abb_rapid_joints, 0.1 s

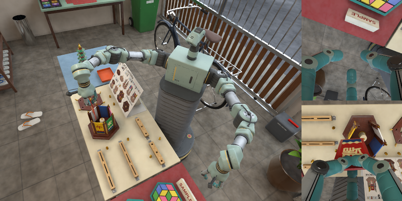R joints 114 38 -105 48 -123 130 -62, 597 -406 403, 0 1 -100, -91 -42 0, 0, tips 0 -6 145, 6 2 145, -8 6 147. L joints 100 36 -93 50 -127 120 -100, 629 369 305, 0 0 -100, 28 -96 0, 34, tips 0 25 147, 22 -13 147, -21 -13 147. Torso joints 389. Base. Camera 1066 175 1241, -60 -25 -76, -46 89 7
T_ROB_R: MoveAbsJ [114.5,38.5,-104.6,48.3,-122.7,129.5,-62.4], vmax, fine, tool0;
T_ROB_R: g_MoveTo 0.0;
T_ROB_R: Set_thumb [0.0,-6.2,145.4];
T_ROB_R: Set_index [5.7,2.1,145.4];
T_ROB_R: Set_middle [-8.3,6.0,146.6];
T_ROB_L: MoveAbsJ [100.0,36.2,-92.7,50.4,-127.1,120.4,-100.4], vmax, fine, tool0;
T_ROB_L: g_MoveTo 34.2;
T_ROB_L: Set_thumb [0.0,25.3,147.0];
T_ROB_L: Set_index [21.7,-12.6,146.5];
T_ROB_L: Set_middle [-21.4,-12.8,146.8];
Set_torso [388.7];
Set_base [0.0,0.0,0.0];

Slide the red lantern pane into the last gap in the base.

T_ROB_R: MoveAbsJ [114.3,41.6,-106.8,45.3,-122.7,128.3,-68.3], vmax, fine, tool0;
T_ROB_R: g_MoveTo 31.0;
T_ROB_R: Set_thumb [0.0,16.6,129.0];
T_ROB_R: Set_index [-23.0,-13.1,119.8];
T_ROB_R: Set_middle [23.7,-14.2,118.0];
T_ROB_L: MoveAbsJ [100.0,36.1,-92.7,50.3,-127.1,120.4,-100.5], vmax, fine, tool0;
T_ROB_L: g_MoveTo 34.3;
T_ROB_L: Set_thumb [0.0,25.4,147.0];
T_ROB_L: Set_index [22.0,-12.1,147.2];
T_ROB_L: Set_middle [-21.4,-12.9,146.8];
